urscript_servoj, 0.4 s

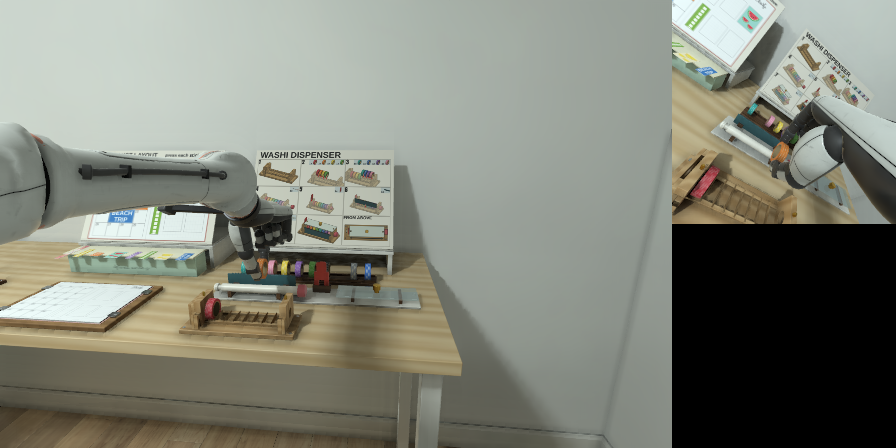R joints 4 -6 103 4 35 -26, 672 3 890, 28 1 -96, 96 8 28, 22, tips 22 37 176, 22 95 178, 9 64 89, -14 61 80, -31 60 72. Torso joints 171. Base. Camera -17 -298 1169, 95 18 -25, 18 -98 -1
servoj([0.0741, -0.1027, 1.8000, 0.0626, 0.6129, -0.4482])
rq_move(214)
set_thumb([0.022, 0.037, 0.176])
set_index([0.022, 0.095, 0.178])
set_middle([0.009, 0.064, 0.089])
set_ring([-0.014, 0.061, 0.080])
set_little([-0.031, 0.060, 0.072])
set_torso([0.171])
set_base([0.000, 0.000, 0.0000])

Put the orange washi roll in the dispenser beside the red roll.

servoj([-0.0574, -0.2824, 1.9930, -0.1315, 0.5973, -0.1928])
rq_move(242)
set_thumb([0.023, 0.050, 0.173])
set_index([0.023, 0.083, 0.175])
set_ring([-0.014, 0.062, 0.079])
set_little([-0.030, 0.060, 0.072])
